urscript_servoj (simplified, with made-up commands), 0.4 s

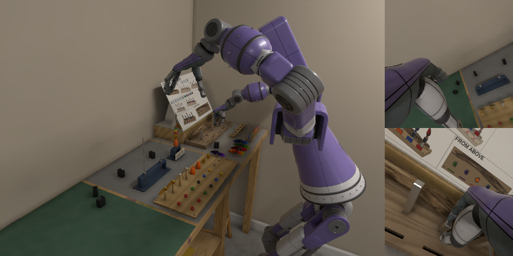R joints 117 84 -110 91 72 -36 29, 504 -499 52, 2 2 -100, 98 -20 2, 11, tips 15 29 125, 15 66 126, 7 44 68, -10 42 61. L joints 23 126 37 100 116 -78 30, 433 299 463, 0 0 -100, -100 0 0, 96, tips 15 12 123, 21 -106 124, 4 -106 125, -13 -107 122. Torso joints 440. Base. Camera 118 1155 711, 30 -88 -38, -94 -33 3
right: servoj([2.0375, 1.4740, -1.9209, 1.5942, 1.2627, -0.6304, 0.5138])
right: rq_move(225)
right: set_thumb([0.015, 0.029, 0.125])
right: set_index([0.015, 0.066, 0.126])
right: set_middle([0.007, 0.044, 0.068])
right: set_ring([-0.010, 0.042, 0.061])
left: servoj([0.4001, 2.2007, 0.6403, 1.7534, 2.0215, -1.3552, 0.5292])
left: rq_move(0)
left: set_thumb([0.015, 0.012, 0.123])
left: set_index([0.021, -0.106, 0.124])
left: set_middle([0.004, -0.106, 0.125])
left: set_ring([-0.013, -0.107, 0.122])
set_torso([0.440])
set_base([0.000, 0.000, 0.0000])

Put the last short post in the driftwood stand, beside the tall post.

right: servoj([2.0463, 1.4797, -1.9119, 1.6004, 1.2683, -0.6475, 0.5058])
right: rq_move(226)
right: set_index([0.015, 0.065, 0.126])
right: set_middle([0.006, 0.043, 0.072])
right: set_ring([-0.010, 0.040, 0.066])
set_base([0.000, 0.000, 0.0003])
